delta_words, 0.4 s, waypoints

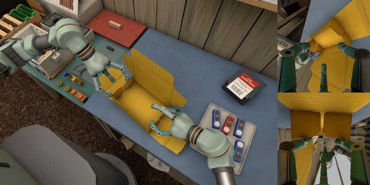R 42 633 239, -70 38 61, -71 -43 -55, 71, tips 0 -45 146, 32 25 146, -39 22 147. L -120 574 344, 50 81 -29, -43 53 73, 83, tips 0 50 147, 43 -25 147, -43 -25 147. Base. Camera 1524, -5 88 47, 100 5 0

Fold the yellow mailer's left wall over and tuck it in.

R down 19 near 2 tipnear 1 open 29t500488501i538494497m500500500 L left 77 down 22 away 100 tipnear 11 ccw 4 tipleft 2 open 1t500500500i501500500m500500500 B500500500
